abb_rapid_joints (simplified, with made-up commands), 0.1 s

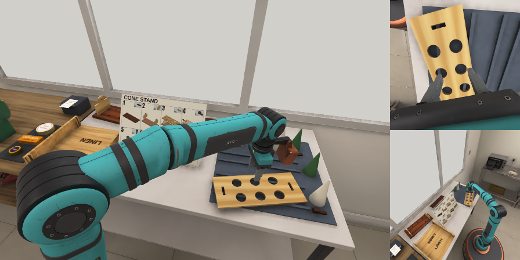R joints 41 4 98 0 77 30, 539 -418 107, 0 1 -100, 95 32 0, 56. Camera -16 -319 700, 77 18 -61, 24 -97 1
MoveAbsJ [41.3,4.2,98.5,0.5,77.4,30.2], v10, fine, tool0;
g_MoveTo 56.3;

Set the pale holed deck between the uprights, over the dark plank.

MoveAbsJ [43.7,5.7,100.7,0.2,73.5,27.9], v300, fine, tool0;
